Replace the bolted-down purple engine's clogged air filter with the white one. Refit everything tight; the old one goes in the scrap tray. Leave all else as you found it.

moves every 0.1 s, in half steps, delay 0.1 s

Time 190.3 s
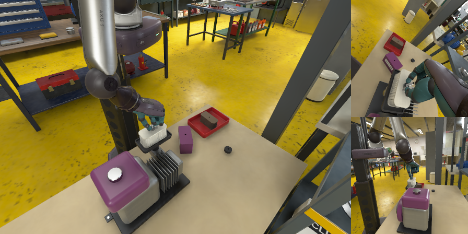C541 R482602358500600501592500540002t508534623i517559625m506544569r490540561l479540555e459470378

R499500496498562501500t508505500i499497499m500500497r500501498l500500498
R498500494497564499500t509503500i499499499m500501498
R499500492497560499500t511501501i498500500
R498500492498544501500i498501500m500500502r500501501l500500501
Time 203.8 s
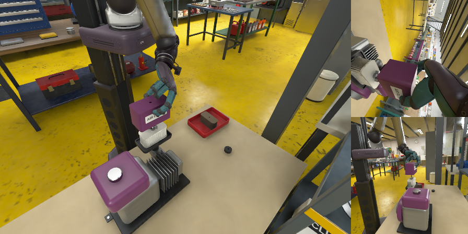C541 R483581357438557446565500424053t515512624i524580625m506580625r490543556l478542551e465470379

R495562506503498497500e513564462
R497572505503500497500e516576459
R497568505
R497554503
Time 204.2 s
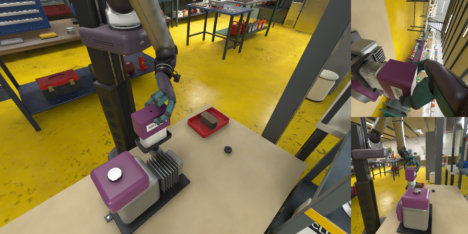C541 R482593357439559447566500425053t515512624i524580625m506580625r490543556l478542551e468482372

R499538503
R499526503
R499518503
R499512503
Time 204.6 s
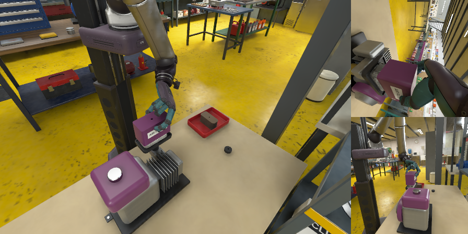C541 R482599358439559447566500425053t515512624i524580625m506580625r490543556l478542551e470488370

R498508501
R499506503
R499506503
R499506503
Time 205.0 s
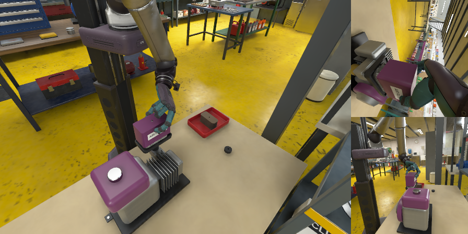C541 R482601358439559447566500425053t515512624i524580625m506580625r490543556l478542551e471490370

hold
R499502503
hold
hold
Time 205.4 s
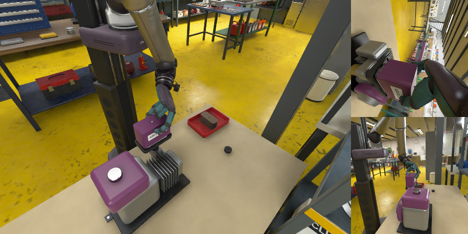C541 R482602358439559447566500425053t515512624i524580625m506580625r490543556l478542551e471491369

hold
R498502501499498498500
R498506501
R500510500t502523497m499489498
R504508499499500498500e496516495
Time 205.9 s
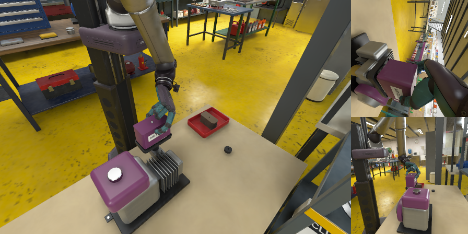C541 R482603357440560447566500425053t515512624i524580625m506580625r490543556l478542551e471492369

R503506501e496510495
R500502506501500497500
R496500508502500499500
R492500507503500501500
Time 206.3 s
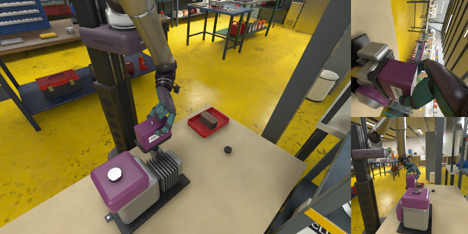C541 R483604358441560447566499425053t516512624i524580626m506580625r490543556l478542551e471493369

R490502503499500504500
R492502496
R496500495496500501500
R500498494
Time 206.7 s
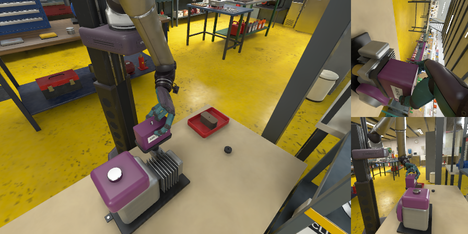C541 R482604357440559447566500425054t516511624i524580626m506580626r490543556l478542551e471494369

R503498497497500497500
R506500498499500496500
R503502501501500497500
R499504503
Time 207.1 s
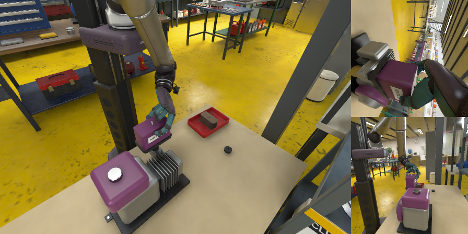C541 R482604357440560446566499425054t515511624i524580626m506580626r490543556l478542551e471494369

R497504503
R499504503500500500500
R499502503
hold
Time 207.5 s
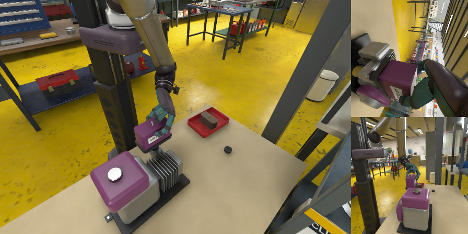C541 R482605357440560447566499425054t515511624i524580626m506580626r490543556l478542551e472495368

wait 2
R498500501t501518498i500492499m500492498
Rt500506500i500497500m500497500
Rt500499500i500501500m500501500
Rt500497500i500503500m500503500
Rt500495500i500505500m500505500
Rt501486500i500516500m500516500r500500503l501498502
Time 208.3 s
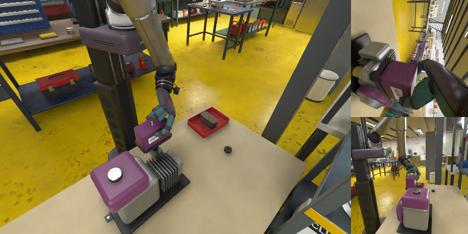C541 R482605357440560447566499425060t515508624i524583626m506583626r490543556l478542551e472495368

Rt500489500i500513500m500513500r500499503l500499503
Rt500493499r500498507l501498506
Rr500499504l500500504
Rt500501500l500499502
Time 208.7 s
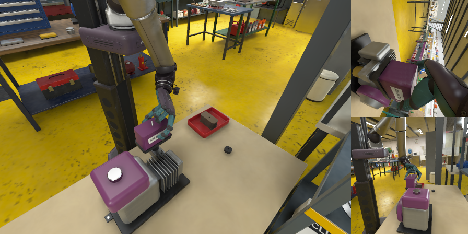C541 R482605357440560447566499425083t515498624i524596626m506596626r490541562l478540556e472495368

R499496503r500500502l500500502
R502482508
R508464512r500500502e497470509
R516438518r500500502l501500502e493448519
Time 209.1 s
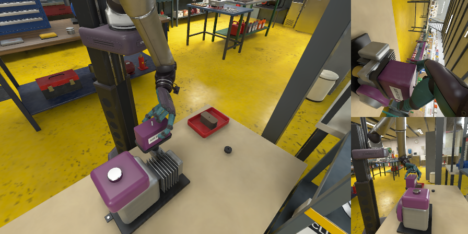C541 R483603358440560447566499425082t515498624i524596626m506596626r490541564l478540558e472492369

R528424523r500500502e494434527
R555438529503502495500e509446527
R586466531506506487500r500499501e525476519
R606502531511508482500e540512508
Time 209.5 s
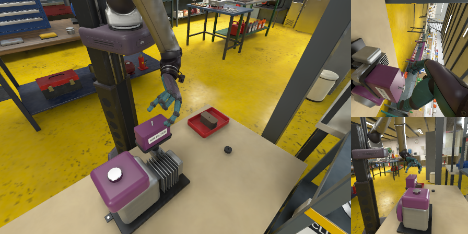C541 R492592362442563448565498424082t515498624i524596626m506596626r490541566l479540559e472483373

R612528529512510479500e545536496
R612546527515510476500e543554490
R608554524516512472500e539562490
R606560523517512469500e532564488
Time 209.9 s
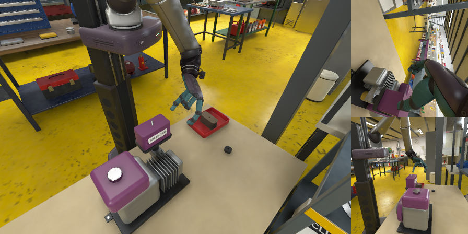C541 R512600367448574458560497420082t515498624i524596626m506596626r490540566l479540559e480491372

R603562520521514466500e526568490
R600566518522514464500e519570488
R598568517521516462500e518570490
R594572518521516462500e516576491
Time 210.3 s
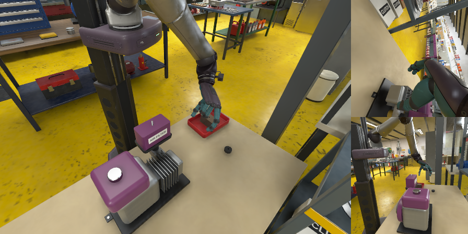C541 R531612371462588473551496414082t515498624i524596626m506596626r490540566l479540559e485504370

R594574518521516462500e515582493
R590578518519514462500
R587584516518514465500
R585590515517512467500
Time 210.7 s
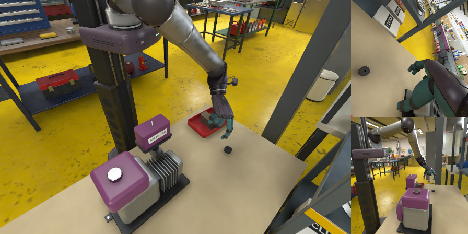C541 R549626375480597487542496409082t515498624i524596626m506596626r490540566l479540559e488518370

R580594514516510472500e524594515
R569600512513510475500e521598521
R558604511512508477500e521596525
R538596507509506482500e517584526
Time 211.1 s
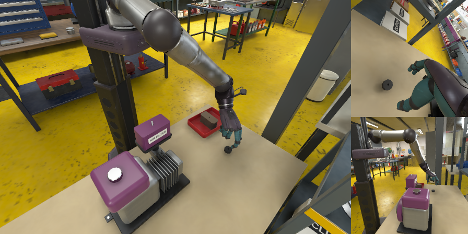C541 R562644377495600497535499406082t515498624i524596626m506596626r490540566l479540559e493535374

R521580506506504487500e509568522
R507550502
hold
hold
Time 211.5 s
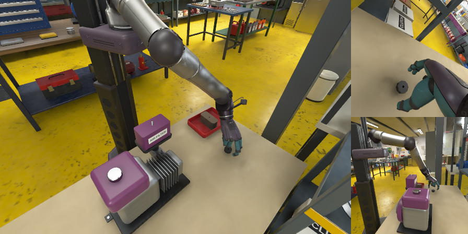C541 R566655378500600500533500406082t515498624i524596626m506596626r490540566l479540559e494544377

hold
hold
R496516501t500512500i500489500m500489500
R496530499
R496536501t500511500i500490500m500489500
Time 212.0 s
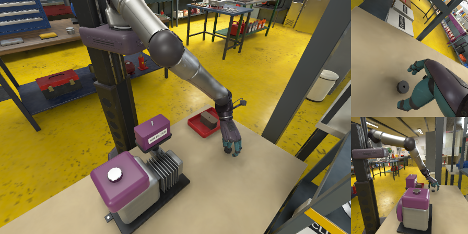C541 R565658378500600500534500406066t515506625i524587626m506588626r490540566l479540559e494545377

R497530499t500502500i499500500m500498500
Rt501517498i499492499m500491498r500501498l500500498
R498508501t500503500i500496500m500496500r500501500l500499500
R498500501r500500501
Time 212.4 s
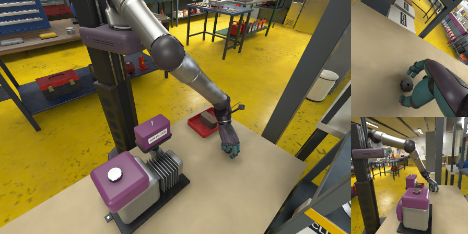C541 R565662378500600500534500406046t516519624i523580625m506579625r490541565l478539558e495548379

hold
hold
Rt500504500i500495500m500494500
Rt500504500
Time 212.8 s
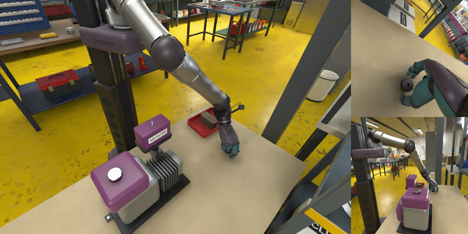C541 R565662378500600500534500406051t515514625i524580626m506579626r490540566l478539559e495548379

Ri500495500
Rt500504500i500494500m501494500
Rt500504500i500494500m501494500
Rt500504500i500494500m500494500
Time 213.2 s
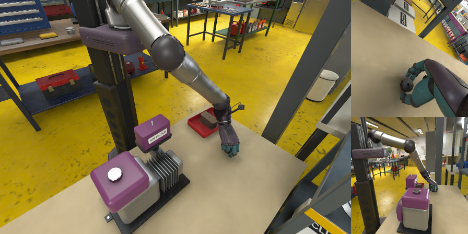C541 R565662378500600500534500406038t515519625i524572626m507571626r490540566l478539559e495548379

Rt500505500i500494500m500494500
Rt500505500i500494500m500494500
Rt500505500i500494500m500494500
Rt500501500i500493500m500499500
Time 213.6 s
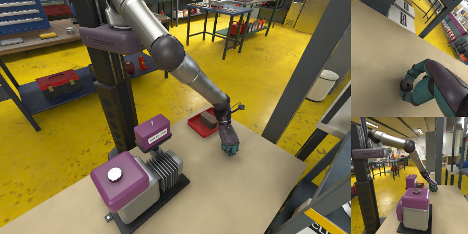C541 R565662378500600500534500406028t515522625i524566626m507565626r490540566l478539559e495548379

Rt500508498i499496499m500496498r500500499
Rt501517495i499493497m499493496r500500497l501501498
Rt502522494i498492496m499491496l501501497
Rt502516496i499493497m500494497r500500497
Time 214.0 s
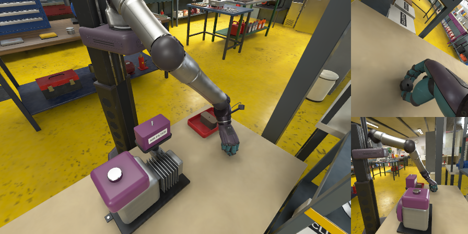C541 R565662378500600500534500406026t515524624i524566625m506564625r490540564l479539558e495548379

R498496501i499492498r500500497l501500497
R498488501m500493498r500500497
R498476501t501516496r500500497l500500498
R498458501r500500497l500500498
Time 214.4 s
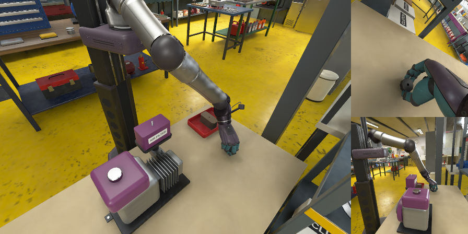C541 R565660378500600500534500406026t515524624i524566625m506564625r490540561l479539555e495547378

R496442501500498500500i498491497m500492497l500501498e490462480
R491416497t502517496r500501497l500501498e476446470
R480396496500496500500l500501498
R466380492500494500500t502519495i499490497
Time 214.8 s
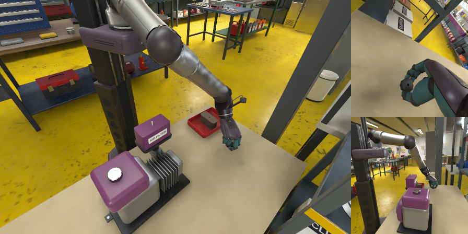C541 R564647378501600500535499406026t515524624i524566625m507564625r490541558l478540552e491538373

R453378490501494502500t502521494i499489497m499491496r500501499l500501499e445400461
R439382486501492502500m499490496l500501499e431402461
R427388483501492502500r500501499e418406467
R418396480500492500500i498489497r500501499
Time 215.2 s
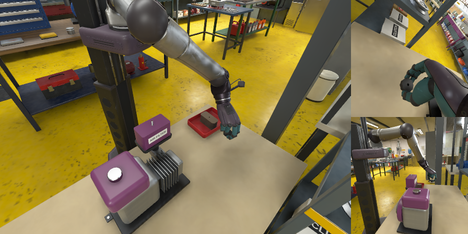C541 R554626375500600500539500408025t515525624i524566625m506564625r490541557l478542551e479520366

R411402478500492500500
R405408478500490500500
R400412477501488502500e387402500
R394418477501488502500e380406511
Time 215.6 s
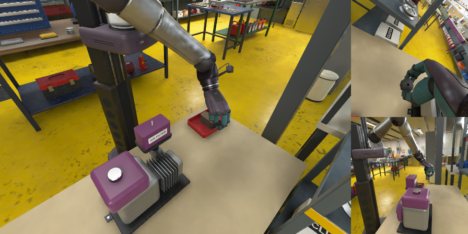C541 R538609371501600499544499410025t515525624i524566625m506564625r490542556l478542551e461502364

R392424476503490501500e375408523
R389430474502490499500e375408536
R387434473500490500500e375410548
R382440473500490500500e377412562
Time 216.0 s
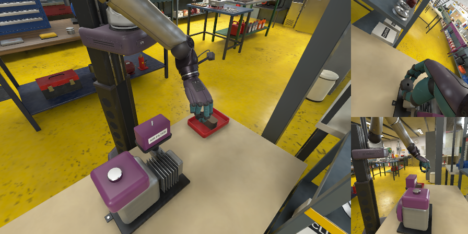C541 R519596366500600500550500413025t515525624i524566625m506564625r490542556l478542551e439486370

R380444473500492500500e383416575
R378452474500494500500e391422585
R378460474500494500500e401430590
R382474473500494500500e412448585
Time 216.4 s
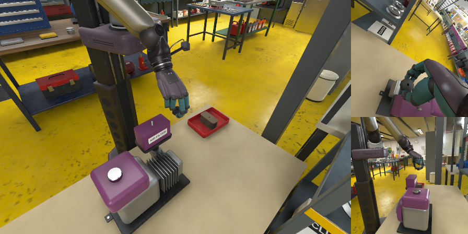C541 R497587361501600500554499416025t515525624i524566625m506564625r490542556l478542551e419472384

R393490475e424468570
R423512483500496500500e443502537
R453526490e459524509
R480524496e477526493
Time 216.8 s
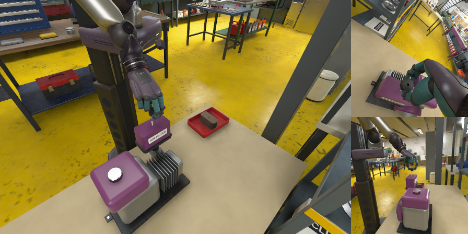C541 R482588357501600500556499417025t515525624i524566625m506564625r490542556l478542551e407470392

R493514498501500502500e489516493
Re499506496
hold
hold
